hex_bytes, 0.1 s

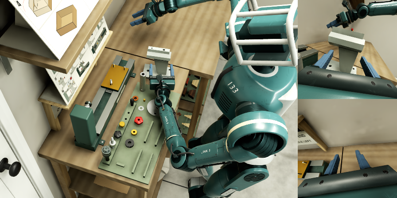R -29 1154 1334, -82 57 12, 14 0 99, 50. L 105 1222 1087, -2 0 100, 100 1 2, 84. Base. Camera 1324, 3 80 59, 100 -4 0

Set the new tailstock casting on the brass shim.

8008008008008008008C17FB80686A8008008003C8800800800
